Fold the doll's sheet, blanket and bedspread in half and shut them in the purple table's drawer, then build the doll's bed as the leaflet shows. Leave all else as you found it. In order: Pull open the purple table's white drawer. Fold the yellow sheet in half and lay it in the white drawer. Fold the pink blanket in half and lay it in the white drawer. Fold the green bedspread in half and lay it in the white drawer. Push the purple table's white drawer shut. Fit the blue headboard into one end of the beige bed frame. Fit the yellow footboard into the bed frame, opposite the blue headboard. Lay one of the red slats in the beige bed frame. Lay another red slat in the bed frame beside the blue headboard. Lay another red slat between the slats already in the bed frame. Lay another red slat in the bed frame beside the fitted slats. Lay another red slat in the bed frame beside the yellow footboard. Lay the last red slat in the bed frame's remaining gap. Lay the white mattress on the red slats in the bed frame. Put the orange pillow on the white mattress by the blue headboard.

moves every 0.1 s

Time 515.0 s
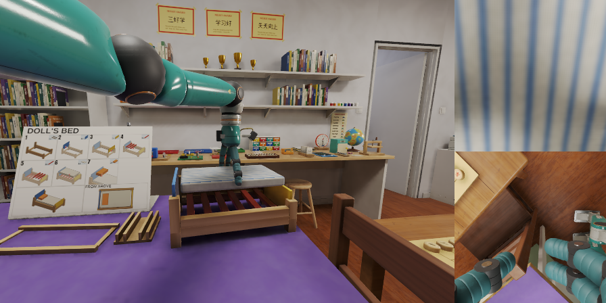C508 R602499243505600507445509417025t500478645i512521646m488521647e623457170 L507536390500600499522499402126t500589637i512413638m488412638e469478326 E534509

L500502500
L500504500
L500505500
L500505500
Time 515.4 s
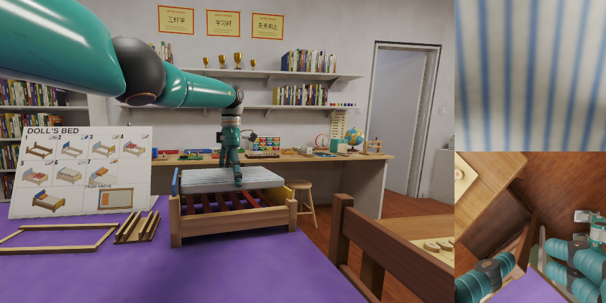C508 R602499243505600507445509417025t500478645i512521646m488521647e623457170 L506537390500600499522499402126t500589637i512413638m488412638e469479326 E534509

L500506499
L500506499
L500505500
L500505500
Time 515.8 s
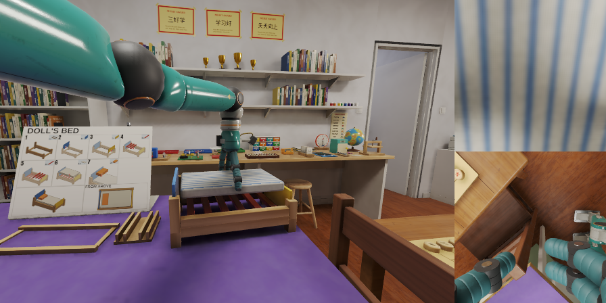C508 R602499243505600507445509417025t500478645i512521646m488521647e623457170 L506539390500600499522499402126t500589637i512413638m488412638e468480326 E534509

L500506500501500500500
L500506500
L500506500
L500505500
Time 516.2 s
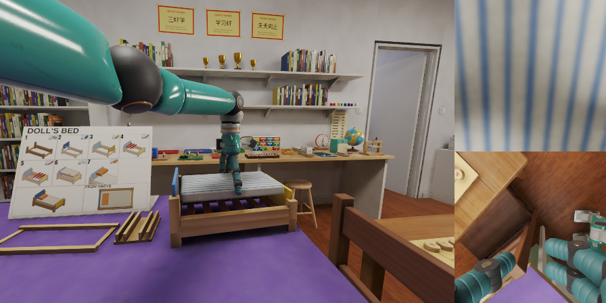C508 R602499243505600507445509417025t500478645i512521646m488521647e623457170 L506542390500600500522500402126t500589637i512413638m488412638e467482326 E534509

L500506500
L500506500
L500506500
L500505500
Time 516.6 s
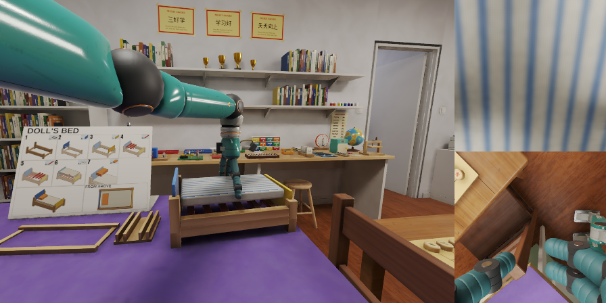C508 R602499243505600507445509417025t500478645i512521646m488521647e623457170 L506545390500600500522500402126t500589637i512413638m488412638e468483326 E534509

L500505500
L500506500
L500506500
L500505500
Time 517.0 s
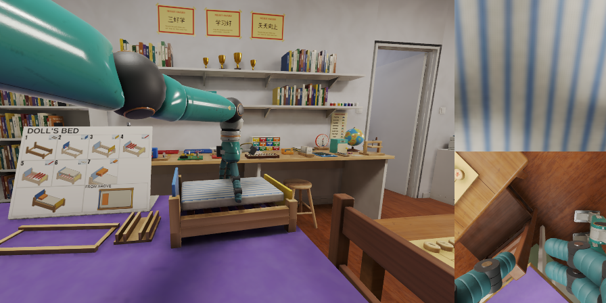C508 R602499243505600507445509417025t500478645i512521646m488521647e623457170 L507547390500600500522500402126t500589637i512413638m488412638e469484325 E534509

L500504500
hold
L500501500
hold
hold
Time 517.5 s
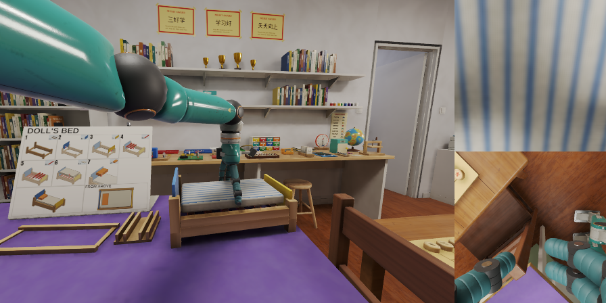C508 R602499243505600507445509417025t500478645i512521646m488521647e623457170 L506548390500600500522500402126t500589637i512413638m488412638e469485325 E534509

hold
L500500500
L500501500
L500503500
L500504500
L500504500500501499500
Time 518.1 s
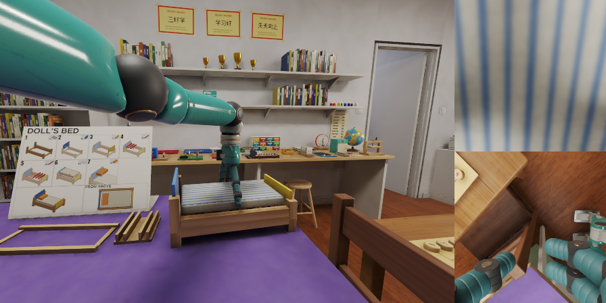C508 R602499243505600507445509417025t500478645i512521646m488521647e623457170 L507550390500600500522500402126t500589637i512413638m488412638e470485325 E534509

L500504500
L500504500
L501504500
L500505500
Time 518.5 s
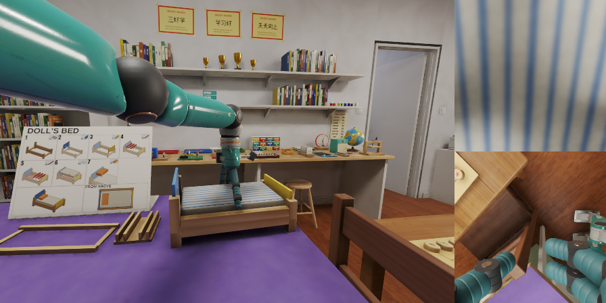C508 R602499243505600507445509417025t500478645i512521646m488521647e623457170 L507552390501600500521500402126t500589637i512413638m488412638e470486325 E534509

L500504500
L499504500499500500500
L500500500500500500500
hold
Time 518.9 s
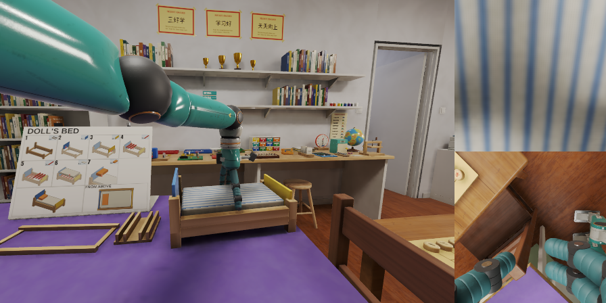C508 R602499243505600507445509417025t500478645i512521646m488521647e623457171 L507552390501600500521500402126t500589637i512413638m488412638e471486324 E534509

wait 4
Lt500489506i500510505m500507504
Lt500501500i500500501m500500501
Lt500501499i500498499m500498499
L499500500t500502498i500497498m500497498
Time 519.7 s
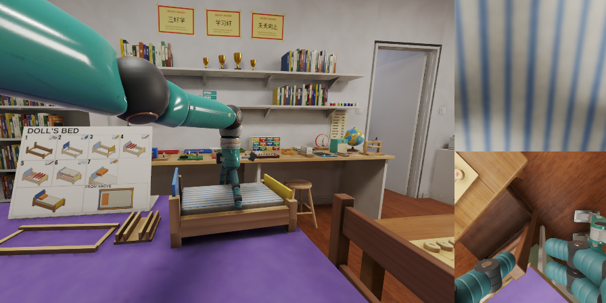C508 R602499243505600507445509417025t500478645i512521646m488521647e623457170 L507552390501600500521500402126t500591636i512411638m488411637e470486325 E534509

Lt500503497i500496497m500496497
Lt500508493i500491494m500491494
L500500500499500500500t500508492i500491494m500491494
Lt500506494
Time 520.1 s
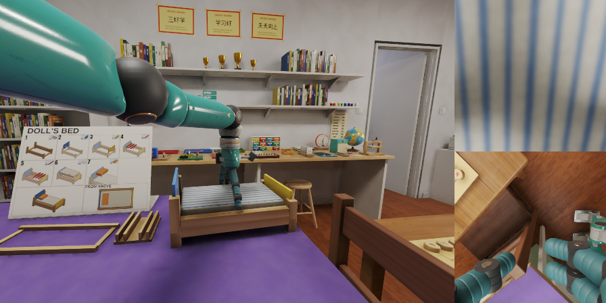C508 R602499243505600507445509417025t500478645i512521646m488521647e623457170 L506552390501600500521499402126t500597630i512403632m488403632e471486325 E534509

hold
hold
hold
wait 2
L501492500
